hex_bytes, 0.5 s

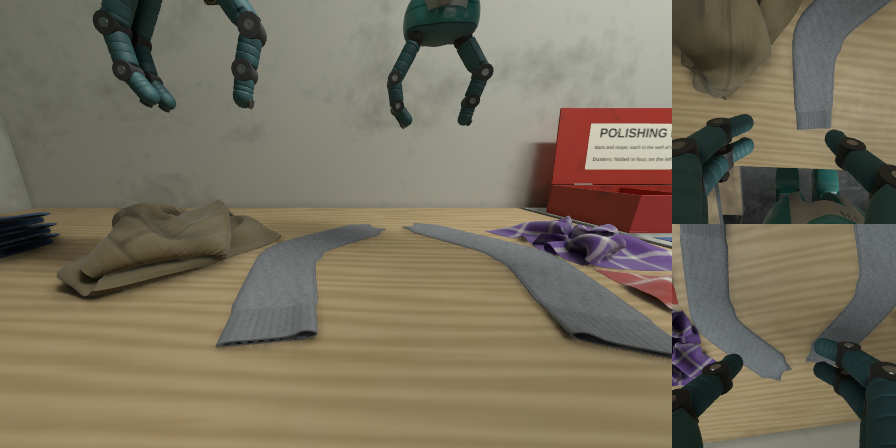R 133 -61 366, 1 100 4, -99 0 16, 62, tips 0 -45 146, 12 34 147, -12 34 147. L -132 -63 248, 0 100 0, 100 0 0, 63, tips 0 45 146, 12 -35 147, -12 -35 147. Base. Head 0 15. Camera 966, 0 26 97, 100 0 0

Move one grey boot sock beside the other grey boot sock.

6B39469868077C38E6BBF8008987EC8007A07E88007A07E870B940927800800800BBE8007677EC80086A7E780086A7E8800800800800800
